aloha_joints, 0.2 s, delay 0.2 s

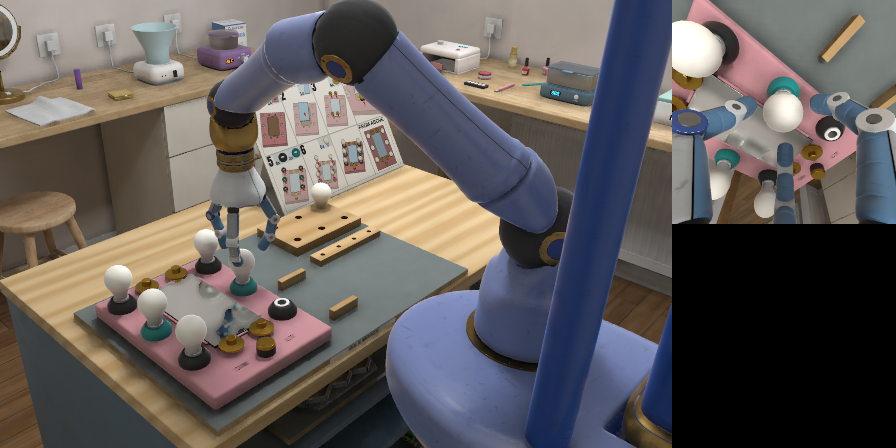R joints -48 43 -48 97 37 58 159, 503 127 122, 0 0 -100, -99 -16 0, 57, tips 0 -37 147, 33 16 147, -30 19 146. Torso joints 571. Base. Camera -315 753 696, 61 -64 -46, -72 -69 1
[-0.845, 0.752, -0.831, 1.690, 0.638, 1.020, 2.769, 0.40, 0.000, -0.037, 0.147, 0.033, 0.016, 0.147, -0.030, 0.019, 0.146, 0.571, 0.000, 0.000, 0.000]

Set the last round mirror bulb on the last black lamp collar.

[-0.625, 0.703, -0.704, 1.610, 0.500, 1.049, 2.122, 0.41, 0.000, -0.038, 0.147, 0.033, 0.019, 0.147, -0.032, 0.019, 0.146, 0.571, 0.000, 0.000, 0.000]
